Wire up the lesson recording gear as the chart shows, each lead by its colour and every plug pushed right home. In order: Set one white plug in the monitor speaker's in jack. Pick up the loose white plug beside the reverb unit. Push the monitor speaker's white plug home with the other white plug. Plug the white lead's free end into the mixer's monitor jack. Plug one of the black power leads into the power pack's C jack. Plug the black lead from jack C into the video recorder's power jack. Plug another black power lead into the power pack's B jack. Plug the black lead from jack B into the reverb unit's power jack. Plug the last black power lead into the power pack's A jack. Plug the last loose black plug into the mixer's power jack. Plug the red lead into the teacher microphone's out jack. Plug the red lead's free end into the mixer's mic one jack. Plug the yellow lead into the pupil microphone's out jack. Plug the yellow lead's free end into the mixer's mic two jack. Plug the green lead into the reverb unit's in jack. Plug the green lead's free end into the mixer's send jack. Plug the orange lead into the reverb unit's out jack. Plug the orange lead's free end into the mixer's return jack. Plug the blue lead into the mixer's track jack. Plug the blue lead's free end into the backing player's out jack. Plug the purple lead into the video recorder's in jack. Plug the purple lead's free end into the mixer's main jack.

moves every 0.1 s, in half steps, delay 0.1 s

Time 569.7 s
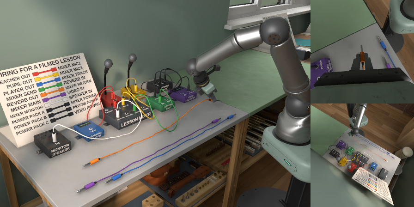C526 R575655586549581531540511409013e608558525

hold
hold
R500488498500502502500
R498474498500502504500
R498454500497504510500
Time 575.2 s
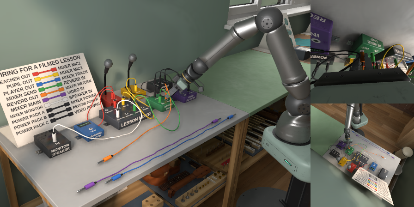C526 R518660600436576514479500402013e610555554

R500520500
R500524500
R500528500
R498502500500500500500
R498502500498500496500
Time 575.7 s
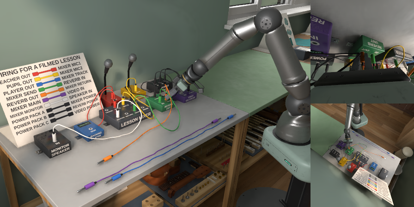C526 R518661600435575514479500402013e610555554

hold
R500502500500500500500
hold
hold
R500502500500500498511
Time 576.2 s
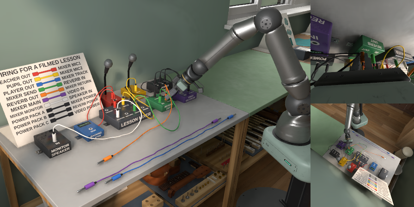C526 R518661600436575514479500402013e610555554

hold
hold
hold
hold
R504494498
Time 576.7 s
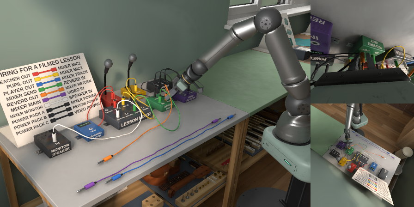C526 R518661600436576514479500402024e610555554

R512486497
R522468495
R528454493
R526452493
R520460497
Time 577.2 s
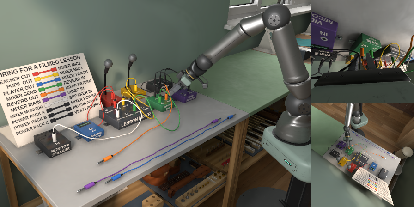C526 R524652599436576514479500402024e619550551

R510478499
R504492500
R500500500
hold
hold
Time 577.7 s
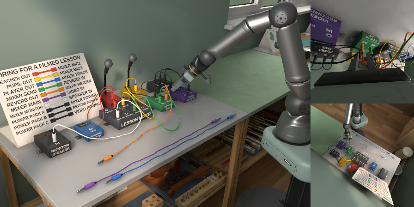C526 R525649599436576514479500402024e622549550

R500498500
R500488500498500500500
R498476500496502500500
R498456496492508498500
R496440492486512495500
R493438482480518493500
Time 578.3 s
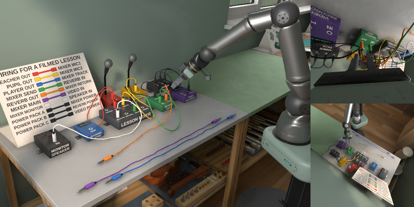C526 R525641598438577512476496403024e625547547

R487444473474522493500
R478458457472524493500
R471472446472526491500
R465486436474526491500
R465496434474524493500
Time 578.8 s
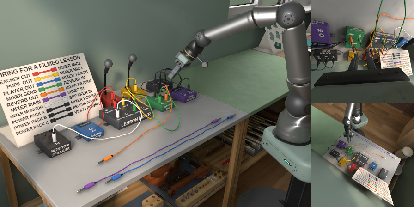C526 R520629587446584506454477414024e623548540

R464500432472524493500
R462502430472524493500
R462502430472524493500e464518468
R464502430472524493500
R464500430472524493500
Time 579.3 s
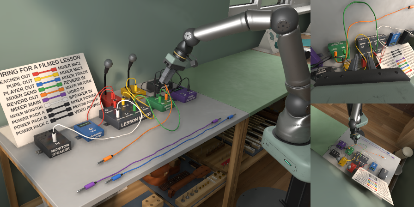C526 R510629568453588495434462435024e614553532

R464500432472524493500
R462502430472524493500
R462500430472524493500
R464500430472524493500
R464500432472524493500
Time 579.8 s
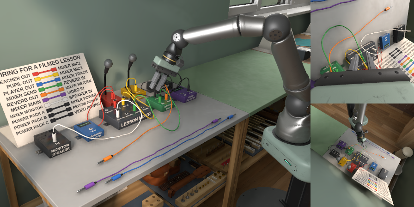C526 R500629549458589483419454464024e606558526

R462500432474522493500
R462498432474522493500
R462498430472524493500
R462498432472524493500
R462500432472524493500
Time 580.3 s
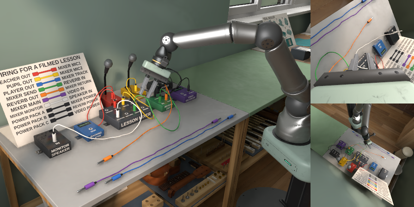C526 R489629529459586469410456496024e598565522

R462500432472524493500
R462500430472524493500
R462502430472524493500
R461508434472524493500e475532481
R461518436472524493500
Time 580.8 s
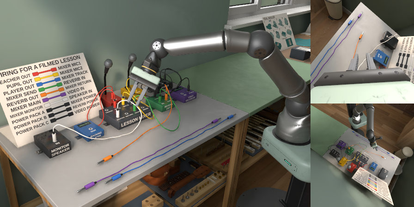C526 R479629510458580457410467527024e591573518

R465528438474524493500
R469538448474524493500
R474550457472524493500
R480560467472524493500
R485566475474524495500
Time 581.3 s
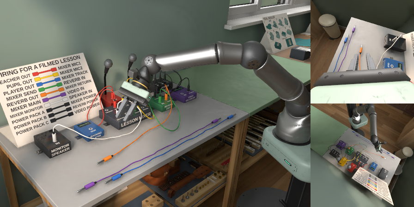C526 R470640495453572448417485554024e585580515

R489570483476522495500
R494570492480518495500
R498566498486512495500
R500548500e488518495
R500532500498502500500
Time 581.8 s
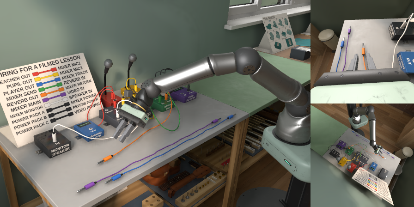C526 R468658492448565444427500568024e581586515

R502516498
hold
hold
hold
hold
R490502491
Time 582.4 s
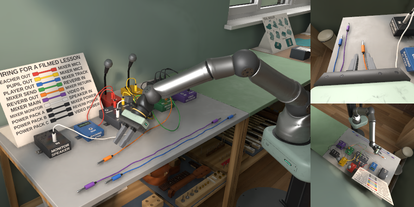C526 R469661492448564444427500568024e581586515

R481506483
R471512474
R466516470
R469524472
R479526479
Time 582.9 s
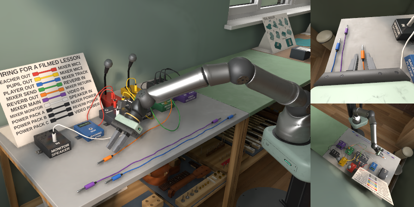C526 R461665486448565444427500568024e576595513

R489524487
R494524494
R496518498
R498512498
R500506500
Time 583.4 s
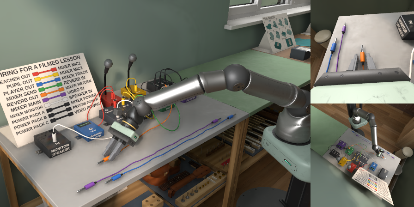C526 R459670484448564444427500568024e574600513

hold
hold
hold
R500502500500502500476
hold
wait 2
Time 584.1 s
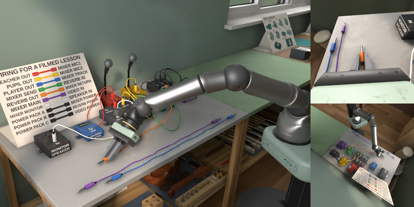C526 R459671484447564444428500569013e574599513

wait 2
R500492500502498498500
R500476500504498498500
R502452500510494499500
R502434502518490497500
R502426504524486495500
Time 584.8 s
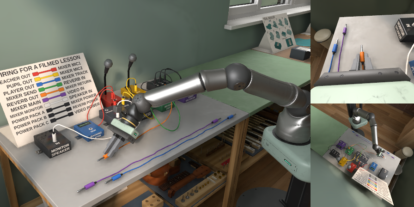C526 R460663484450568446425497566013e576597512

R504426504528484493500
R503424510532482494500
R507426514532482494500
R513428525532482494500
R522428535532482494500
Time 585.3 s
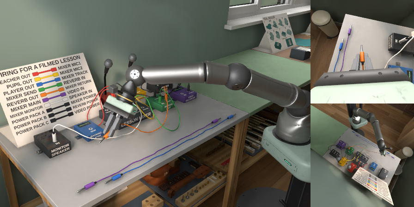C526 R461642487461584461415484551013e573600516

R532434548530482494500
R539440556530482494500
R539448566532482494500
R534458574532482494500
R530468580532482494500
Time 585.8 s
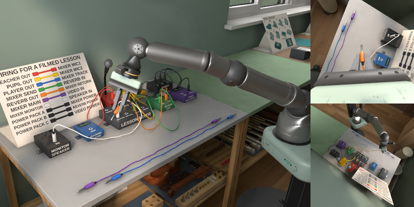C526 R470626502471594483407476529013e573596522

R524478581532482494500
R518486583532482494500
R512492585532482494500
R508496585532482492500
R502500584532482492500
